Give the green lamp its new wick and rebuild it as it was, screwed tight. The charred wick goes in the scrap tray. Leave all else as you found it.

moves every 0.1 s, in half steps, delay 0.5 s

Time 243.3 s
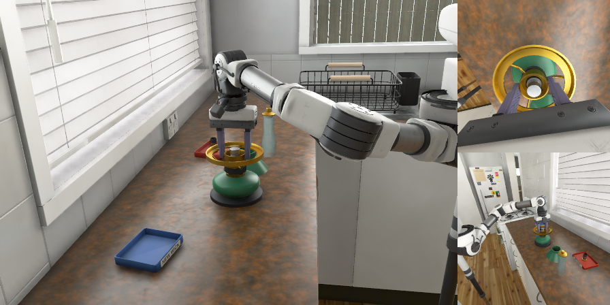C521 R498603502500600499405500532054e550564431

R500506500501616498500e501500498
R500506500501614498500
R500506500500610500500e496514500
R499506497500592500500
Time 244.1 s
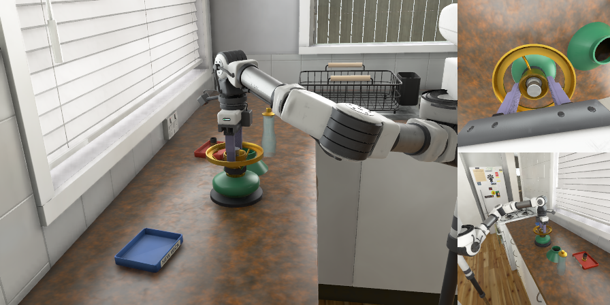C521 R498604502500600499538501593054e550564430

R500504500500502500500
hold
hold
hold
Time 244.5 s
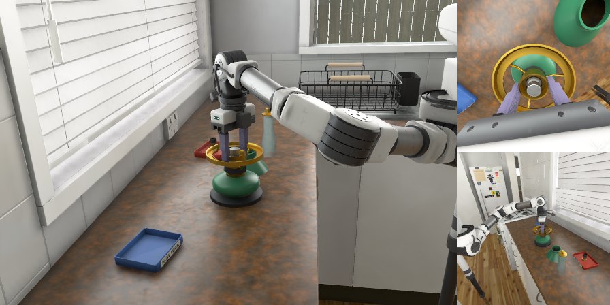C521 R498604502500600500571500570056e550566430

R500498500500478500500
R500498500500452500500
R500498500500424500500
R500500500501404498500
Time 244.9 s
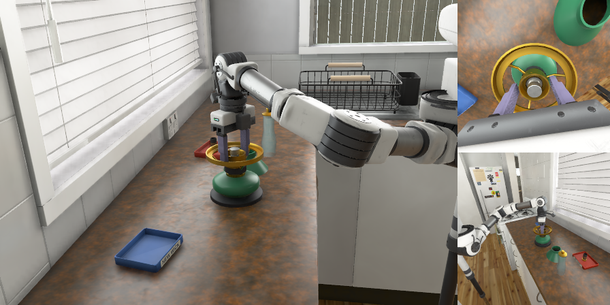C521 R498604502500600500572500570063e550567430

R500500500501394498500
R500500500500392500500
R500498500500392500500
R500500500500392500500
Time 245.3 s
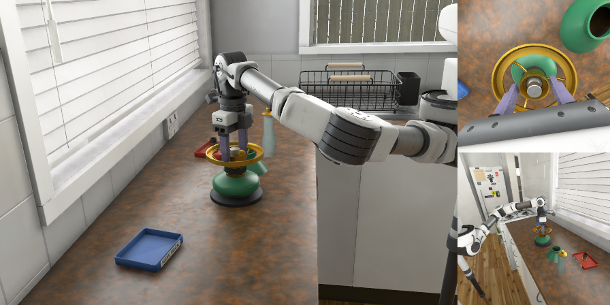C521 R498604502500600499554501584063e550566430

R499500502500394500500
R499500502500394500500
R502500501500392500500e504490502
R501500498500392500500
